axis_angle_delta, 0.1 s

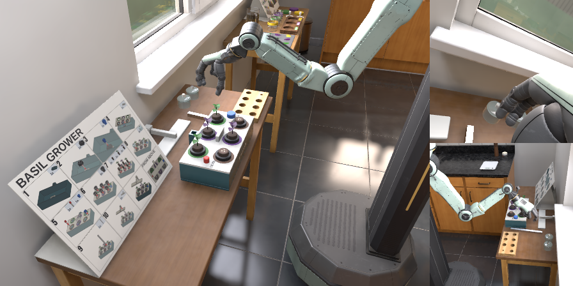R 677 121 148, 14 9 -99, 89 -45 9, 70, tips 19 12 149, 31 100 150, 8 100 150, -13 48 80. Base. Camera 281 1179 730, 27 -75 -60, -94 -33 -1

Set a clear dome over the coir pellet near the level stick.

position: 3.0 -4.0 -1.2; rotation: 0.20 -0.02 -0.98 5.6; gripper: 6.9; thumb: 0.0 0.0 0.0; index: 0.0 0.1 0.0; ring: 0.0 0.0 -0.1
base: 0.0 0.0 0.0
